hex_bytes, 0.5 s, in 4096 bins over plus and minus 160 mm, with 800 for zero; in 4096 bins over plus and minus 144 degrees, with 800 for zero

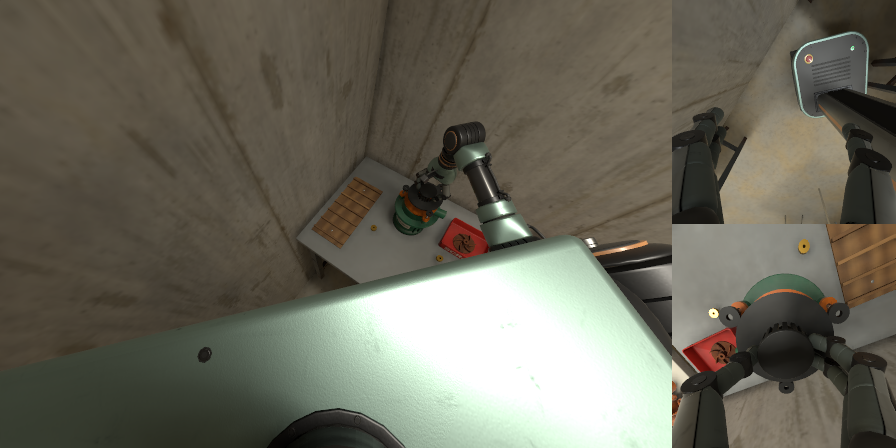R 317 643 434, 0 100 0, -54 0 84, 49, tips 0 -33 145, 12 34 146, -12 33 146. L -273 813 -107, 0 100 0, 100 0 -4, 126, tips 0 75 146, 12 -74 147, -12 -74 147. Base. Camera 867, 0 90 44, 100 0 0

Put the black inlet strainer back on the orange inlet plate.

8207F68D67F68037F9B9F800800800800800800800800800800800800800800800000800800800800800800800800800800800800
